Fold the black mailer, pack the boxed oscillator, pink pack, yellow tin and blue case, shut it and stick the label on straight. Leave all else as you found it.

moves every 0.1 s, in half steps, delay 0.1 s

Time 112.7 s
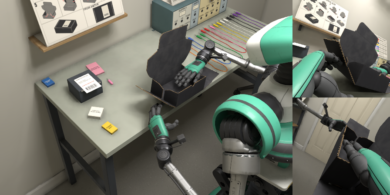C543 R550753536479586453439451438028t551605574i527643597m505654602r483645598l460623585e642733533 L517737477545529584566552446077t515499624i521407626m504406625r487404622l473404606e556733355

R496520491t499501500
R495522486 L500496507497506507500
R494522485 L503492518496512518500i501497500
R493522487t499500500 L505490524496518528500
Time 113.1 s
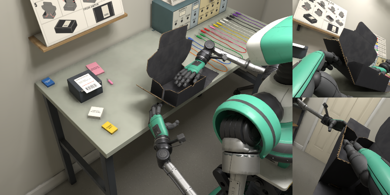C543 R549753535479586453439451438028t552605574i527643597m505654602r483645598l460623585e641733533 L517737478546532583563554444080t515501624i521406625m504406625r487405622l473404607e555733355

Rt500499500 L504490526495520531500e434490511
Rt501499500 L504488529494520529500
L507488530494520529500
Rt501500501 L505492524495516524500i501497500
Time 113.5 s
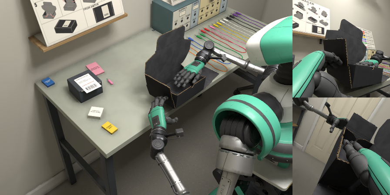C543 R548753534479586453439451438028t551605574i527643597m505654602r483645598l460623585e641733533 L519735483549544575543562435080t515501624i521406625m504406625r487405622l473404607e543731357

hold
Rt499500500 L500498503500502503500
hold
R500520497t500499500 L500500503
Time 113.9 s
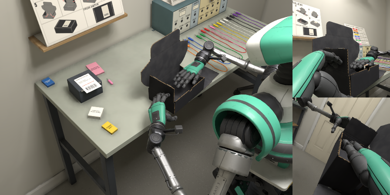C543 R548753534479586454439452437028t551605574i527643597m505654602r483645598l460623585e641733533 L519734485550549571534564432081t515501624i521404626m504406625r487405622l473404607e536730358

hold
Rt501500501 Li500500499
hold
hold
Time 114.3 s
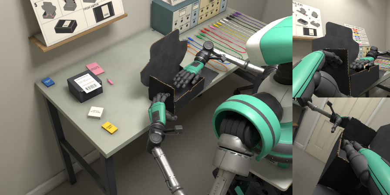C543 R548753534479586454439452437028t551605574i527643597m505654602r483645598l460623585e641733533 L519734485550549572534564432081t515501624i521405625m504406625r487405622l473404607e536730359

Rt500499500 Li501500500
Rt498500500
Rt500499500 L497500507500504507500t500495500i500506501m500505500r500504500l500504502
Rt503499500 L498498514503514518500t500493501i499507501m500502500r500506500
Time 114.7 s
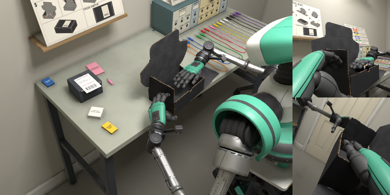C543 R548753534479586454439452437028t550606574i527643597m505654602r483645598l460623585e641733533 L519734485549549571534565432081t515501624i522405625m504406625r487405622l473404607e536730359

L497498520506522528500t501482501i499512501m500505500
Rt502499500 L495498524505524531500t501471498i499516500m500507500
L496498525506524533500t501477497m500507499r500505500l500505501
L498498524506524533500t501475494i500517498m500512499r500509500l500509501
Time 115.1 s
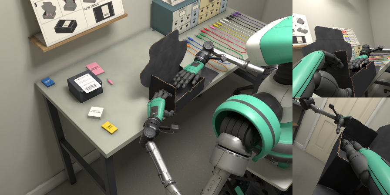C543 R548753534479586454439452437028t551605574i527643597m505654602r483645598l460623585e641733533 L518734488549556566511571431047t516478625i520420626m504413625r487410622l473408608e531732364

Rt501500500 L500498524505524531500t502479493i500518496m500516498r500514500l500514500
Rt502499500 L503500528505524531500t501484495i500515497m500515499r500511500l500510500
Rt501500500 L504500529503524532500t498518504i501493501m500504501l500505500e460494544
L507502530501524532500i501488503l500502500e459490542
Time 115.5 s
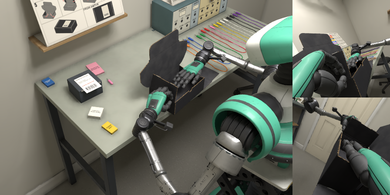C543 R548753534479586454439452437028t550605574i527643597m505654602r483645598l460623585e641733533 L518734493547564561484574435005t517455618i520439622m504431623r487424622l473423609e524733373

L510506530496524532500i501486503m499494503l500501500e457486543
L512510531491522531500i500486503m499494502
L512514531485520531500i500487502m499495502
L510516527480516530500i500489502m500495502
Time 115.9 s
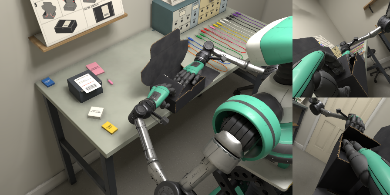C543 R548753534479586454439452437028t551605574i527643597m505654602r483645598l460623585e641733533 L520734497541576551457565437037t515479624i521427625m504428625r487425622l473424609e515730382

L508516521474514526500i500499500
L506516515470512524500i500504499
L505516514466510522500i500505499
L504518512464508519500m500502500
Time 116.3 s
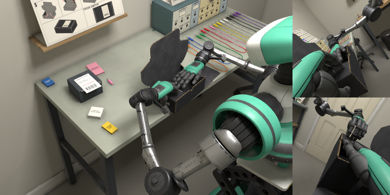C543 R548753534479586454439452437028t551605574i527643597m505654602r483645598l460623585e641733533 L521737500530589533441545433042t515480624i521424625m504422626r487425622l473424609e508726391

L501518512462508513500i500502500
L499520508460510509500m500504499
L497524507459508505500m500504499
L497530507458506501500m500504499
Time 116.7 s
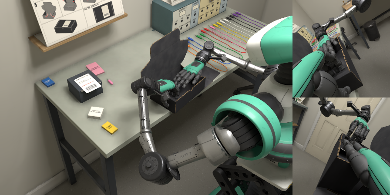C543 R548753534479586454439452437028t551605574i527643597m505654602r483645598l460623585e641733533 L521740501523597507433521429041t515480624i521425625m504424626r487425622l473424609e503722402

L499528506466504497500r500501500
L498516504482502499500m500503499
L498506501i500501501
Lm500503500r500501499
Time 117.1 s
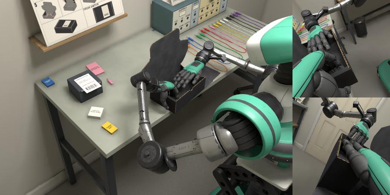C543 R548753534479586454439452437028t551605574i527643597m505654602r483645598l460623585e641733533 L522744501524596489431509428039t515480624i521426625m504426625r487425622l473424609e502720411

hold
Li500500499
hold
L498502501497500500500
R500518497 L499508506492500499500r500500501
